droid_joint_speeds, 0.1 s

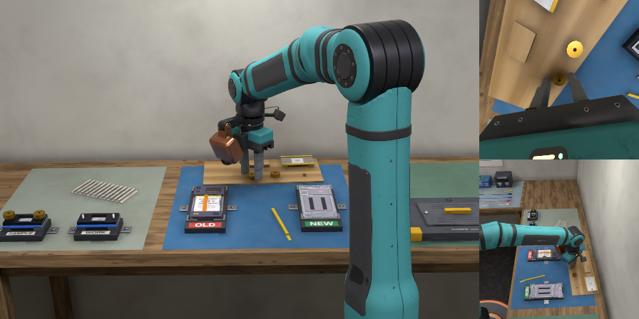R joints 6 1 113 -1 66 -112, 640 -61 26, 0 -1 -100, -96 -29 0, 36. Camera -651 640 696, 81 -42 -40, -47 -88 -2

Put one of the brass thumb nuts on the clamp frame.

[-0.01, 0.00, 0.01, 0.00, -0.01, 0.01, 0.67]
